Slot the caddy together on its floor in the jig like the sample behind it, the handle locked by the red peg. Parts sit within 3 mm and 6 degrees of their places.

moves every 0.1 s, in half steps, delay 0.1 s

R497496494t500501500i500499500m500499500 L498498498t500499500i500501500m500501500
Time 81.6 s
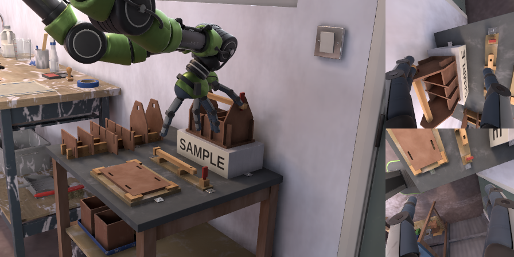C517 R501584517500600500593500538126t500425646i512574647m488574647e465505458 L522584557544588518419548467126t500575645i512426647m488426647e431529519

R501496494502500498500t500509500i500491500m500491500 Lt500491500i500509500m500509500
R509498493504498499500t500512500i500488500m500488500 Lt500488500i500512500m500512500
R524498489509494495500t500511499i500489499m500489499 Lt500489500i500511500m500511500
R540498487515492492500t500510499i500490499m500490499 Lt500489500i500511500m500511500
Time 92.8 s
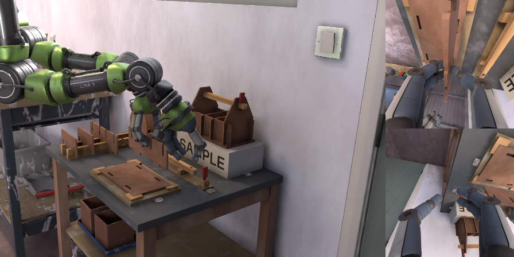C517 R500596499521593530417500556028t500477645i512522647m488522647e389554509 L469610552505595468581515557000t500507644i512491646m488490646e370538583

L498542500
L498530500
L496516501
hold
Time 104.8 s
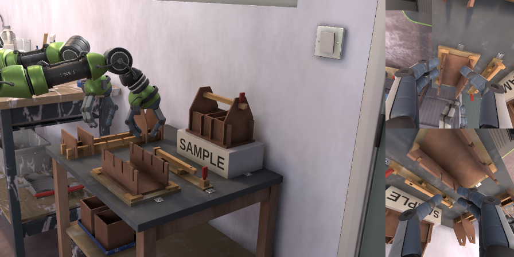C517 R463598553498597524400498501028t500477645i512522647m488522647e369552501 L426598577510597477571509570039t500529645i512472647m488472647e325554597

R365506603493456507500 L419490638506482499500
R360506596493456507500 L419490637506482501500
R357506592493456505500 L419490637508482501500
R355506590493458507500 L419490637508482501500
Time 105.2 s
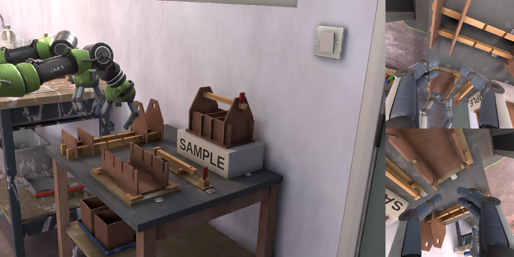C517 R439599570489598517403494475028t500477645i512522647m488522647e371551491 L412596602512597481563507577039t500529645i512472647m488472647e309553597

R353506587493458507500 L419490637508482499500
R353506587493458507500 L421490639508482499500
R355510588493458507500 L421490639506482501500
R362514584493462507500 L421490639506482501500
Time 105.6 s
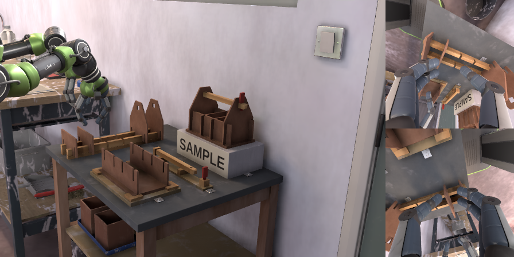C517 R413600585483598508413489452028t500477645i512522647m488522647e381552490 L398594626514598486554504584039t500529645i512472647m488472647e300551591

R386532569495468505500 L423490635508482501500
R414548551497476506500 L426492629508482499500
R450554530497486504500 L434492614508484501500
R476546513 L445494596506488501500
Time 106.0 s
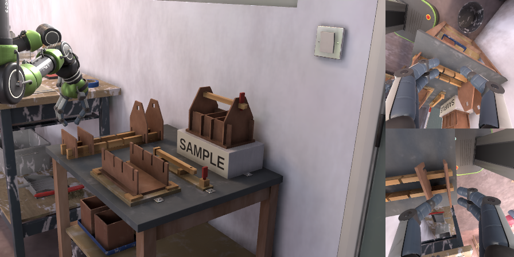C517 R397607595480598502422485439028t500477645i512522647m488522647e386553497 L385593649516598490545502589039t500529645i512472647m488472647e303551583

R494528503 L460496569504492501500
L474496545504494501500
L487496524
hold
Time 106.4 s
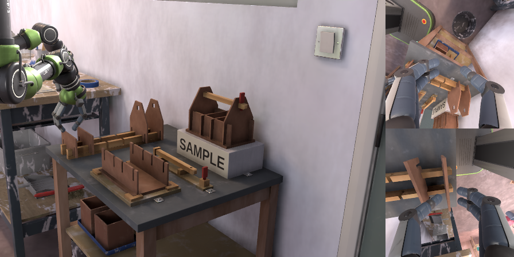C517 R396611595480598502423485438028t500477645i512522647m488522647e386553498 L380592658516598492542500591039t500529645i512472647m488472647e307552583

hold
L498500498
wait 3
L500500498
L501500496
hold
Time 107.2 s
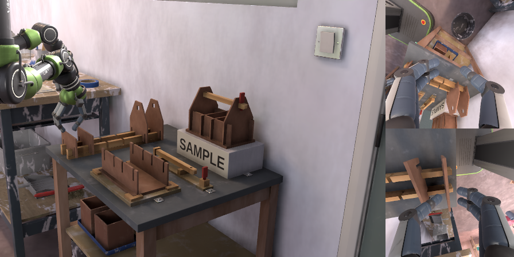C517 R396611595480598502423485438028t500477645i512522647m488522647e386553498 L380592659516598493541500591039t500529645i512472647m488472647e307552583

hold
L500498498
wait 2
R501520496t500505500i500495500m500495500
R501542496
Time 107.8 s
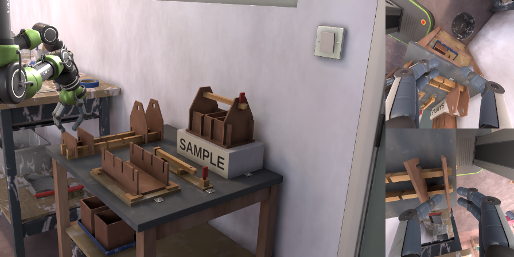C517 R396611595480598502423485438028t500477645i512522647m488522647e386553498 L380592659516598493541500591039t500529645i512472647m488472647e307552583

R501552496502498500500t500505500i500494500m500494500
R501546496t500505500i500494500m500494500
R500530498t500505500i500494500m500494500
Rt500505500i500494500m500494500
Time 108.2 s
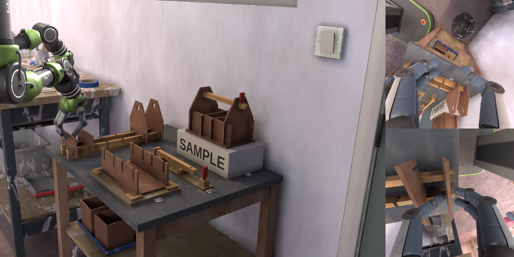C517 R396619595479598502423485438014t500484645i512515647m488515647e386553497 L380592659516598493541500591039t500529645i512472647m488472647e307552583

Rt500505500i500494500m500494500
R498498498t500505500i500494500m500494500
R498498498t500505500i500494500m500494500
Rt500505498i500495498m500495498
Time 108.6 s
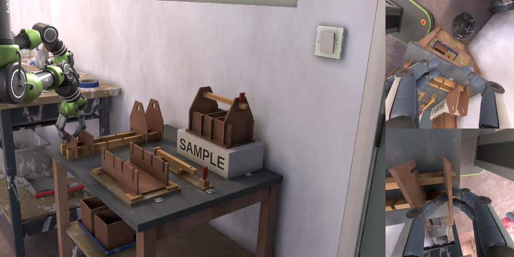C517 R396620595479598502423485438004t500488646i512509647m488509647e386553497 L380592659516598493541500591039t500529645i512472647m488472647e307552583

Rt500516491i500487493m500487493
R498496498t500526484i500480488m500480488
R498476498t500528482i500478487m500478487
R498450500
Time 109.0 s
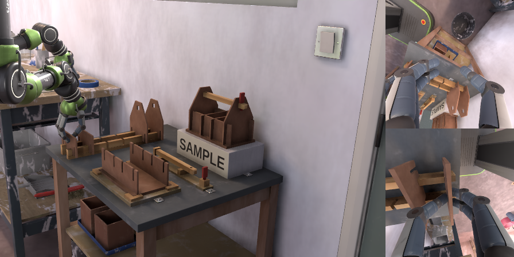C517 R396620595479598502423485438000t500490645i512508646m488507646e386553497 L380592659516598493541500591039t500529645i512472647m488472647e307552583

R500412500t500526484i500477488
R502378498500502500500m500477488
R514360486498510500500
R530364472498522500500
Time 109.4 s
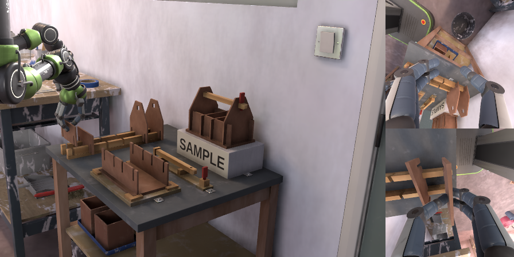C517 R397604595480598503423486438000t500491644i512508646m488508646e386553497 L380592659516598493541500591039t500529645i512472647m488472647e307552583

R558402445498540500500
R585444423500558500500
R604478405500570500500
R608494399500574500500
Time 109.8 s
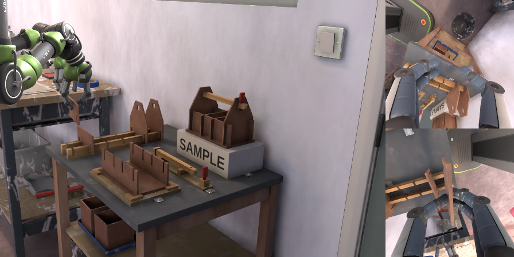C517 R405588588480598507412485455000t500491644i512508646m488508646e384552494 L380592659516598493541500591039t500529645i512472647m488472647e307552583

R610500400498576500500
R608502399498576500500
R610502402498576498500
R610502402498576498500
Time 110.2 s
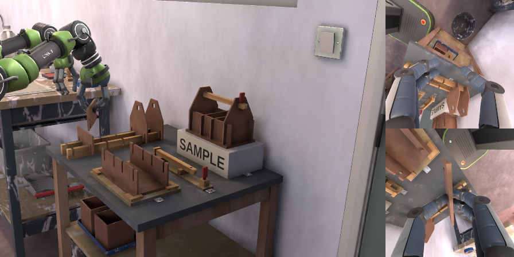C517 R427587569485598516401484504000t500491644i512508646m488508646e374551489 L380592659516598493541500591039t500529645i512472647m488472647e307552583

R610502402498576498500
R610502402498576498500
R605502405498574500500
R599502410498568500500
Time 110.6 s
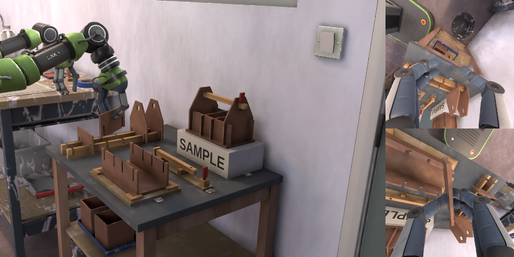C517 R446588552494598521413484547000t500491644i512508646m488508646e370551497 L380592659516598493541500591039t500529645i512472647m488472647e307552583

R587512423496560499500
R571526437496550497500
R548542458498534498500
R526550475498518498500
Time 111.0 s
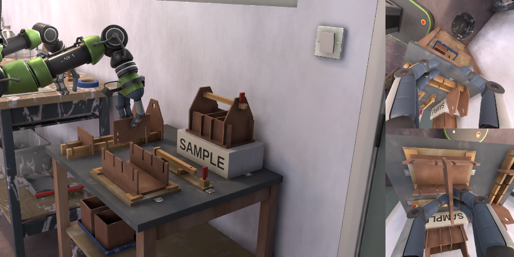C517 R461590540501598521434485574000t500491644i512508646m488508646e375553503 L380592659516598493541500591039t500529645i512472647m488472647e307552583

R508546489
R501534496
R498518498
hold
